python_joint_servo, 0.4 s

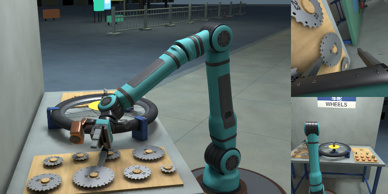R joints -11 4 118 80 45 -19, 719 283 72, 40 79 -47, 21 42 88, 110. Camera 884 1357 601, -29 -92 -28, -95 30 0
arm.servo_j([-0.185, 0.070, 2.053, 1.405, 0.793, -0.324])
arm.gripper.move(0.110)

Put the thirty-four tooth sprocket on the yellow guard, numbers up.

arm.servo_j([-0.204, 0.083, 2.040, 1.412, 0.777, -0.319])
